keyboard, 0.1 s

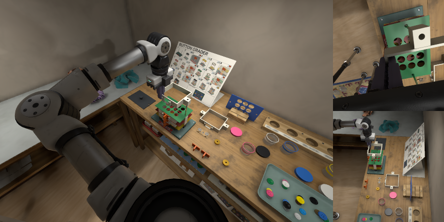R -26 388 459, 0 100 0, 68 0 73, 3. Base. Head 10 47. Camera 593, 0 73 68, 100 0 0

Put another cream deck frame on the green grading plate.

> f1 x3
